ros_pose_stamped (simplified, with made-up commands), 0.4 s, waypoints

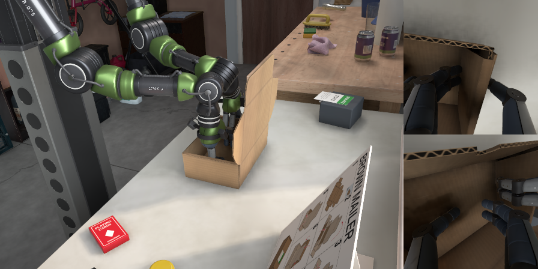R 535 -16 33, 10 52 -85, 15 84 53, 39, tips 0 -28 145, 12 28 146, -12 28 146. L 522 105 28, 2 -3 -100, 0 100 -3, 28, tips 0 21 144, 12 -23 145, -12 -24 145. Base. Camera 883 -858 607, -39 78 -49, 91 40 -8
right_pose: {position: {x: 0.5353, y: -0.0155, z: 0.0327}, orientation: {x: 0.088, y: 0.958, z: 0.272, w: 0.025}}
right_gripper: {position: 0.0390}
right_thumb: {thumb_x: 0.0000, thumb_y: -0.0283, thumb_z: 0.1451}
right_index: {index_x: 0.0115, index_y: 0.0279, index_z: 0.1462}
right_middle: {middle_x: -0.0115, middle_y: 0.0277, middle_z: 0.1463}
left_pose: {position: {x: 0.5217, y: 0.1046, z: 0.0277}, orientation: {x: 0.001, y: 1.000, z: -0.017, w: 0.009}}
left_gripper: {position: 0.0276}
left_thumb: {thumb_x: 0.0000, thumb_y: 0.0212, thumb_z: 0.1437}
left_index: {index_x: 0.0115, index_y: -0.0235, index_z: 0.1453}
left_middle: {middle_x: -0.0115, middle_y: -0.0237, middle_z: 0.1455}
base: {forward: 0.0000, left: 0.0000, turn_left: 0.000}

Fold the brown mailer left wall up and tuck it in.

right_pose: {position: {x: 0.5333, y: -0.0172, z: 0.0205}, orientation: {x: 0.087, y: 0.957, z: 0.275, w: 0.023}}
right_gripper: {position: 0.0658}
right_thumb: {thumb_x: 0.0000, thumb_y: -0.0546, thumb_z: 0.1471}
right_index: {index_x: 0.0115, index_y: 0.0280, index_z: 0.1457}
right_middle: {middle_x: -0.0115, middle_y: 0.0279, middle_z: 0.1464}
left_pose: {position: {x: 0.5215, y: 0.1084, z: 0.0225}, orientation: {x: 0.002, y: 1.000, z: -0.025, w: 0.005}}
left_gripper: {position: 0.0098}
left_thumb: {thumb_x: 0.0000, thumb_y: 0.0094, thumb_z: 0.1404}
left_index: {index_x: 0.0115, index_y: -0.0156, index_z: 0.1443}
left_middle: {middle_x: -0.0115, middle_y: -0.0149, middle_z: 0.1435}
base: {forward: 0.0000, left: 0.0001, turn_left: 0.000}
